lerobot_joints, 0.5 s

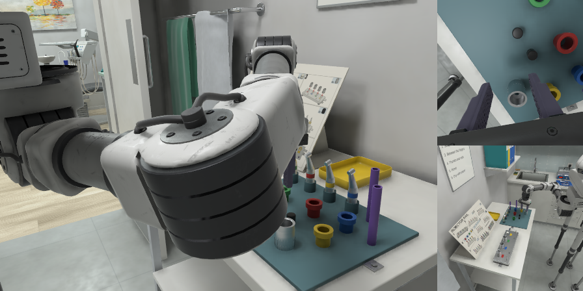R joints 87 95 -76 128 -77 97 -24, 578 -139 99, 0 1 -100, 91 -40 0, 49. Torso joints 611. Base. Camera 155 -544 370, 57 76 -32, 79 -61 -5
{"j1.pos": 87.1, "j2.pos": 95.4, "j3.pos": -75.7, "j4.pos": 128.0, "j5.pos": -76.6, "j6.pos": 97.5, "j7.pos": -23.7, "grip.pos": 44, "t1.pos": 610.7, "forward.pos": 0.0, "left.pos": 0.0, "turn_left.pos": 0.0}

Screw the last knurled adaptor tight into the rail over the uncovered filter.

{"j1.pos": 94.9, "j2.pos": 93.9, "j3.pos": -79.3, "j4.pos": 128.1, "j5.pos": -80.1, "j6.pos": 95.9, "j7.pos": -43.6, "grip.pos": 44, "t1.pos": 610.0, "forward.pos": 0.0, "left.pos": -0.1, "turn_left.pos": 0.0}
